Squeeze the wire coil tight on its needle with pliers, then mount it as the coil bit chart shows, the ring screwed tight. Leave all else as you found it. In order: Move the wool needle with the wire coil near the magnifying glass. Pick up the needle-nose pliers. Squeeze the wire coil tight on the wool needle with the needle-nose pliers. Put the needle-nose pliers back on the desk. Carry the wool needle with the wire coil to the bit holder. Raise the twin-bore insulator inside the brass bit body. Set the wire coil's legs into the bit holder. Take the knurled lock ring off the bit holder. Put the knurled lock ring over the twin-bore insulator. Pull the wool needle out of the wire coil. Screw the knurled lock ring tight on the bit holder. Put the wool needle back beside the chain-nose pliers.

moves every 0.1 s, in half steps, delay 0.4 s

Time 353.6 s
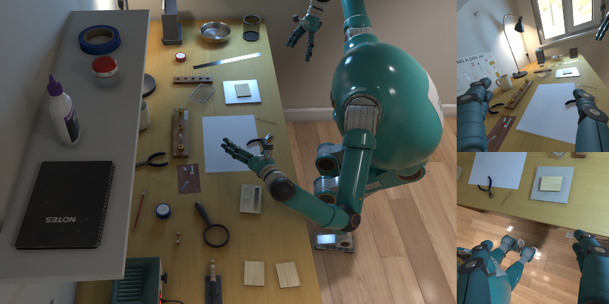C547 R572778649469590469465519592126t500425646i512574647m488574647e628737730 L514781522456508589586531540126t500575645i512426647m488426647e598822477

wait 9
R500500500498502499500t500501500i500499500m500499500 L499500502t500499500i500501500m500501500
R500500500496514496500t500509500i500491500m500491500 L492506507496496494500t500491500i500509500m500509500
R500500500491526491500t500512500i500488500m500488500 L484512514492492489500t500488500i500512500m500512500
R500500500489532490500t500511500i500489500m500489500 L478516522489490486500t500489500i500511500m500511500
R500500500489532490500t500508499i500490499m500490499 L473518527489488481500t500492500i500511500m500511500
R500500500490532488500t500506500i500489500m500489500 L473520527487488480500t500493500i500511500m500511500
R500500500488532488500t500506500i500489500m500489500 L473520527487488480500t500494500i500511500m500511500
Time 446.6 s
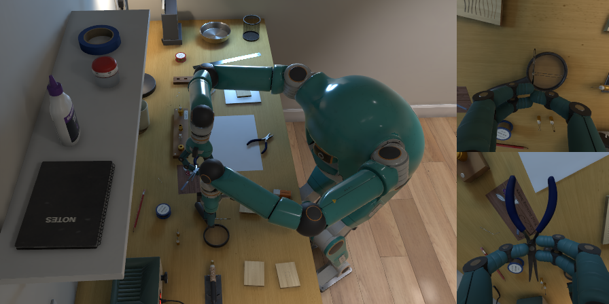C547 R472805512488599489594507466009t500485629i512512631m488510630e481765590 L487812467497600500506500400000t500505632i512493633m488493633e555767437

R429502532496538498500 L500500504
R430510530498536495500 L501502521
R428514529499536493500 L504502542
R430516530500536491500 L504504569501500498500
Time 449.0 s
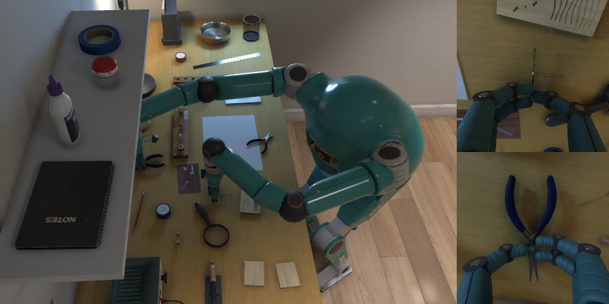C547 R420824535500600500531500405009t500485629i512512631m488510630e481769577 L489824500500600500506500400000t500505632i512493633m488493633e547774453

R500506500 L500504500
hold
hold
hold
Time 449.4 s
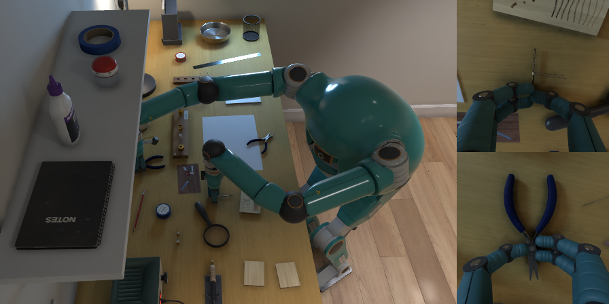C547 R420826535500600500531500405009t500485629i512512630m488510630e482770577 L489825500500600500506500400000t500505632i512493633m488493633e547775453

Rt500502499i500498499m500498499 L500502500
Rt500500499i500499500m500499500 L500504500
Rt500498500i500501500m500502500
Rt500497500i500503500m500503500
Rt500497500i500504500m500504500
Rt500496500i500504500m500504500
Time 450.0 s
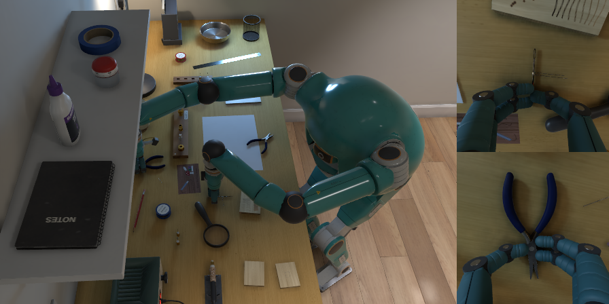C547 R420827535500600500531500405009t500485629i512512630m488511630e482771577 L489826500500600500506500400000t500505632i512493633m488493633e547775453

Rt500498500i500503500m500504500
Ri500502500
hold
hold
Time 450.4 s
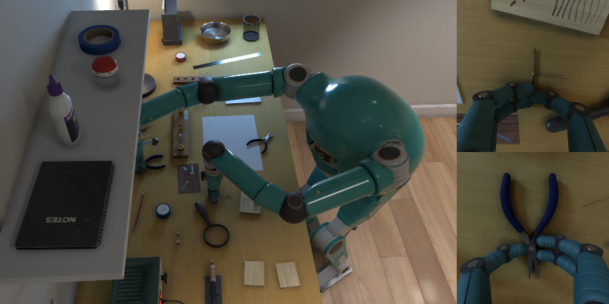C547 R420827535500600500531500405014t500482629i512514630m488513630e482771577 L489826500500600500506500400000t500505632i512493633m488493633e547775453

R500488500 Lt500488491i500512492m500512492
R502472501 Lt500496498i500504498m500504498
R508452497498492504500t500501500 Lt500501500i500499500m500499500
R518442495498482508500m500501500 Lt500502500i500498500m500498500
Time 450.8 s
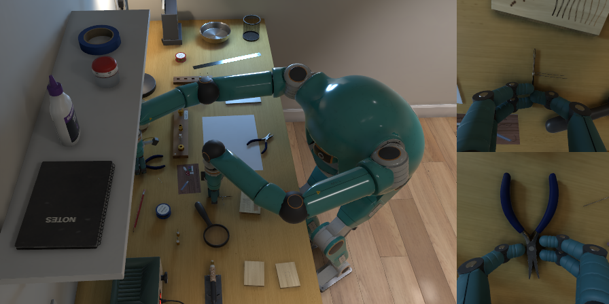C547 R420827535500600500531500405020t500480629i512517630m488517630e482771577 L489826500500600500506500400000t500505632i512493633m488493633e547775453

R531444491497468516500 L500498500t500504500i500496500m500496500
R546452489496456522500 L500494500t500505500i500495500m500495500
R555460487497448525500 L499484502t500511499i500491499m500491499
R563464482497442523500 L499474502t500509498i500494498m500494498
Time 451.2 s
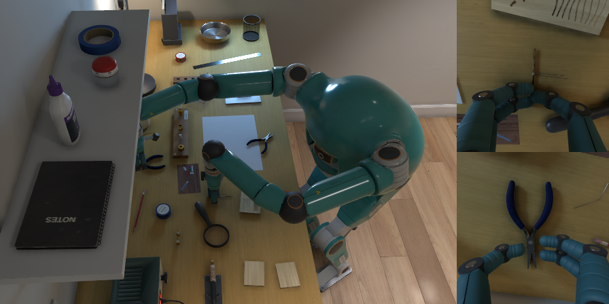C547 R421819534498600500535500406020t500480629i512517630m488517630e481768579 L489826500500600501506501400000t500505632i512493633m488493633e547775453

R564472478501436521500 L499460493502508501500t500505498m500497498
R563480475505434518500 L498448481503524504500i500500499
R564488474508434515500e505490522 L497448470507540508500
R565492472509432513500e503488513 L495456460511554510500
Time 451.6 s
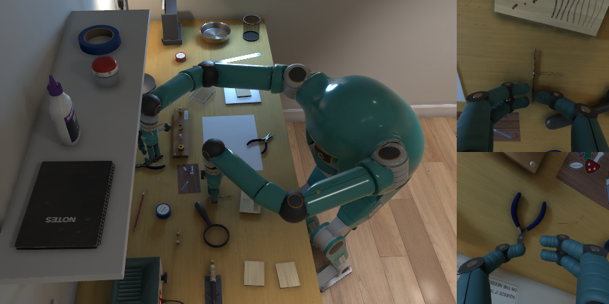C547 R431809532483598494563506423020t500481629i512517630m488518630e481766595 L489824500500600500506500400010t500513631i512486632m488486632e547775453

R563494471512432512500 L492466454513562511500
R562494473512434512500 L492470454512566512500
R562496473513434511500 L492474454509566513500
R562496473513432509500 L493478456506566514500
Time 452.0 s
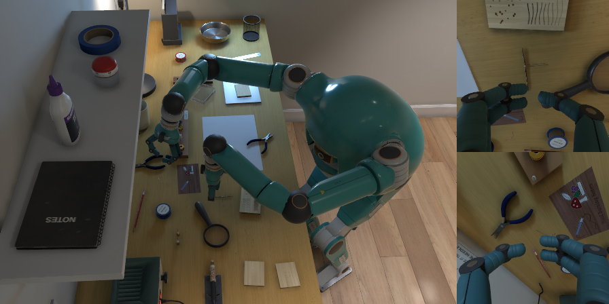C547 R445805526475596487591519462020t500481629i512517630m488518630e483764603 L488814495496600505485504401014t500516629i512485631m488485631e548770450

R563500471513432506500 L493484461504564515500
R562504468513434504500 L491486464501564516500
R562506468517434502500 L490488466498564517500
R562508468517432502500 L490490466497564521500
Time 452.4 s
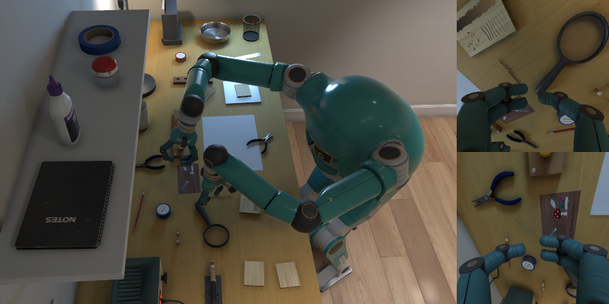C547 R459804520474595483595529512020t500481629i512517630m488518630e483763603 L486807485492598516440508420014t500516629i512485631m488485631e553768441

R561508467517434502500e495496460 L492492467497564521500
R563508467518432500500 L492492467497566521500
R563512467518434500500 L492492467497564521500
R566522470518434495500 L492494467495562520500
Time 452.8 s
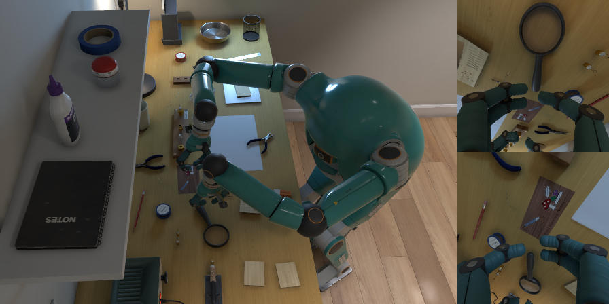C547 R472805513480596482576527559020t500481629i512517630m488518630e482763598 L484804478489597521410499457014t500516629i512485631m488485631e556767437

R564530469519438494500 L493494474497548516500
R561538472519446489500 L496496489498524508500
R554538476517456488500 L499500497
R542532483513466491500
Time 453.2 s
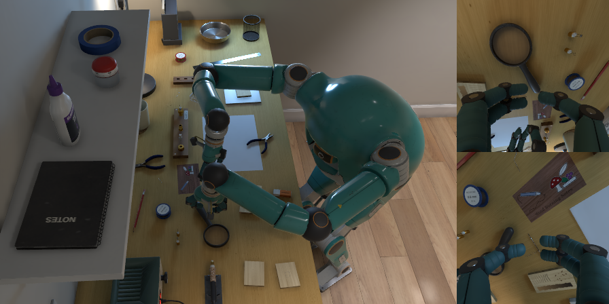C547 R486808506488598486537517591020t500481629i512517630m488518630e481763589 L482803471486596525401484503014t500516629i512485631m488485631e558767433

R528522489510478494500 L500500500500500500500
R513510495
hold
R500500500500500500500
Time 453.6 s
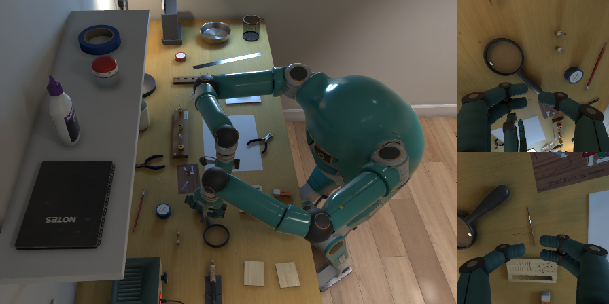C547 R499815501498600497501503600020t500481629i512517630m488518630e482767576 L482802468485595526404479519014t500516629i512485631m488485631e559767433

hold
hold
R499516502t500501500
R498534504499498502500t500503499i500498499m500498499
R496542503t500501500i500499500m500499500
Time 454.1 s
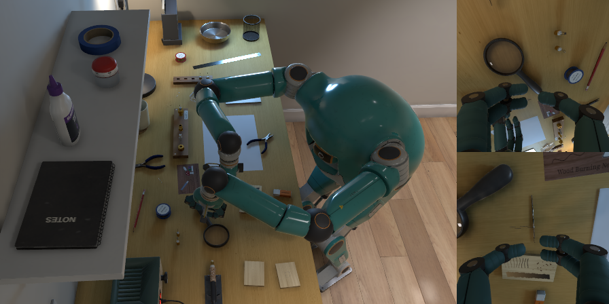C547 R502817500500600500495500600020t500481629i512517630m488518630e482768572 L482802468485595526404479520014t500516629i512485631m488485631e559767433

R496536503t500502500i500498500m500498500
R499522502t500503499i500497499m500497499
Rt500499500i500500501m500500501
Rt500501500i500499500m500499500
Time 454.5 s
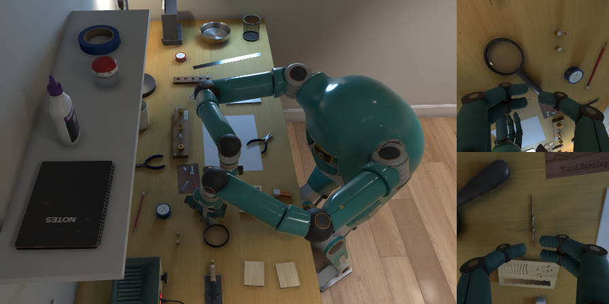C547 R502822501500600500494500600017t500483629i512517630m488517630e482770573 L482802468485595526404479519014t500516629i512485631m488485631e559767433

Rt500501501i500499501m500499501
Rt500501500i500499500m500499500
R500502500t500501500m500499500
R500504500i500499499m500499499
R500506500t500499500i500500501m500500501
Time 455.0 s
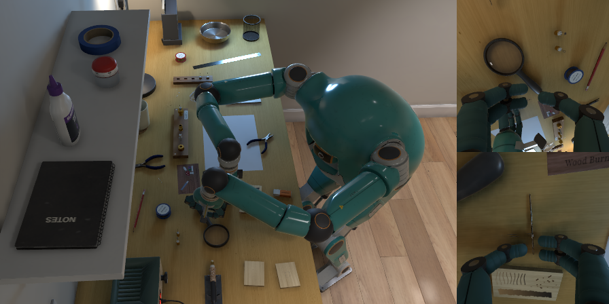C547 R501826501500600500494500600014t500484629i512515630m488515630e482773573 L482802468485595526404479519014t500516629i512485631m488485631e559767433

R500506500t500500501i500500501m500499500
R500506500
R500500500
hold
hold
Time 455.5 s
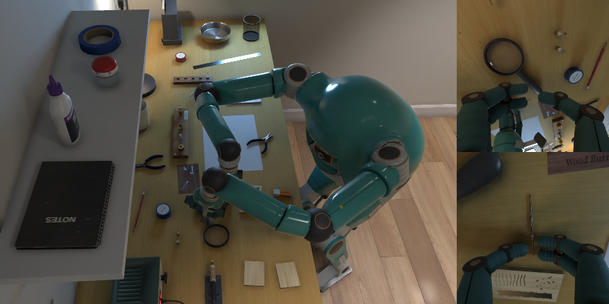C547 R501826501500600500494500600012t500485629i512514630m488515630e482773574 L482802468485595526404479519014t500516629i512485631m488485631e559767433

hold
Ri500500499
hold
Rt500502500i500498500m500499501
Rt500505499i500495500m500495500
Rt500505500
Rt500504500i500495500m500495500
Rt500504500i500495500m500495500
R500502500i500495500m500495500
